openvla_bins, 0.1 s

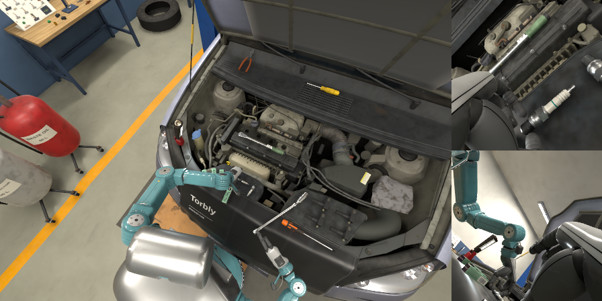R 165 408 978, -40 -42 81, -36 -75 -56, 72, tips 15 -12 123, 16 106 124, 6 44 75. L 61 159 1190, 7 47 88, -48 79 -38, 15, tips 17 -26 107, 17 -68 107, 6 -44 74. Base. Camera 2006, -7 -48 -88

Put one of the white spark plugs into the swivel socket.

128 128 128 128 128 128 191 128 128 128 128 128 128 128 128 128 128 129 129 128 128 128 42 128 128 128 128 128 128 128 128 128 128 128 128
